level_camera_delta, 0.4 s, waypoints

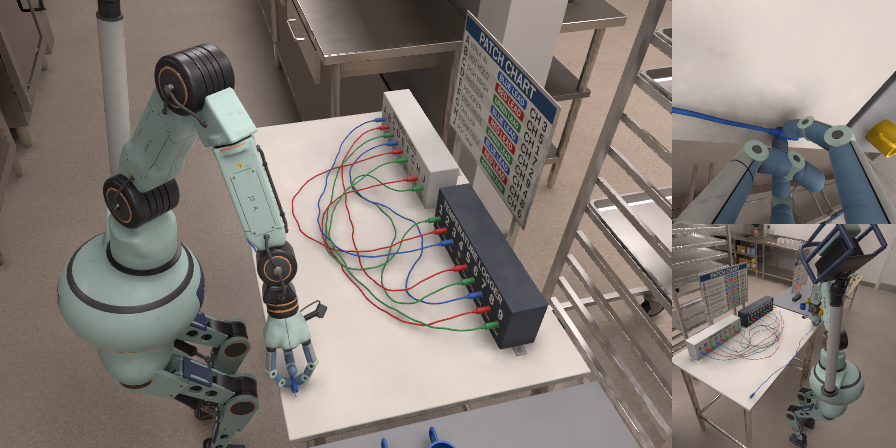R -80 1025 646, 10 90 -42, 21 -43 -88, 17, tips 0 28 102, 11 1 143, -11 1 143. Base. Camera 1037, 0 68 73, 100 0 0

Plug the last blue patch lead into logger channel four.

R500496500500499500485t500500498i482498490m517497491 B500500500
